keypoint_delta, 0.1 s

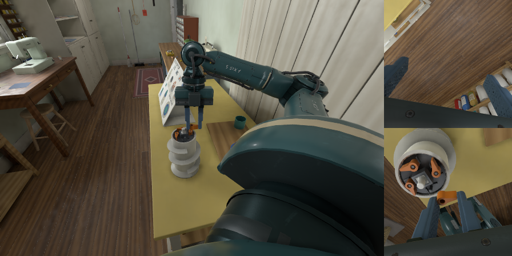R 7 306 409, 1 98 -20, 100 0 2, 27. L -342 0 96, 0 100 0, -64 0 -77, 110. Base. Head -50 38. Camera 1344, 0 62 79, 100 0 0

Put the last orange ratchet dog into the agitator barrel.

R481505492503500499494500501 L500500500 B500500500 E501500
